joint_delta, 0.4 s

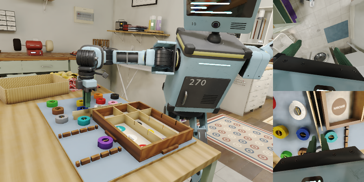R joints 126 111 -97 106 -93 95 -128, 271 -629 961, 0 1 -100, 84 54 0, 16. L joints 9 135 33 100 -46 92 -150, 418 345 1223, 0 0 -100, 0 100 0, 110. Torso joints 432. Base. Camera 1077 -487 1278, -95 10 -29, 8 99 8

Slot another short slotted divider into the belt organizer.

R498500498502497496502500 B500500500
